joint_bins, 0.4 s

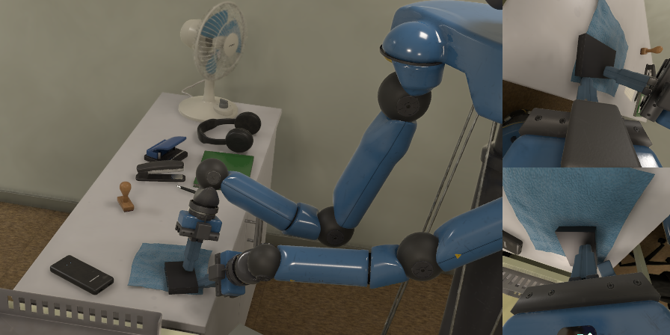R joints 47 11 106 20 -106 -101, 436 -488 34, 35 9 -93, -83 48 -27, 0. L joints -54 44 39 34 -46 11, 438 -425 19, 5 -75 -67, -47 -60 64, 0. Torso joints 540. Camera 1377 562 1068, -64 -60 -48, -71 70 7

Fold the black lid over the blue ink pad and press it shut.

128 129 135 129 123 130 41 127 124 135 126 126 131 1 128
